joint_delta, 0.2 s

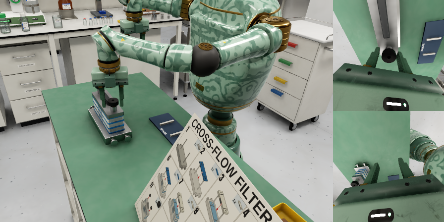R joints 102 50 -82 126 -120 121 124, 367 -190 217, 0 0 -100, -100 -4 0, 53. L joints 89 12 -79 62 120 -119 -22, 573 80 139, 0 1 -100, -93 36 1, 47. Torso joints 371. Base. Camera 818 851 591, -44 -74 -52, -87 49 3

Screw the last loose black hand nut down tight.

L526504449503521540792500 B500500500
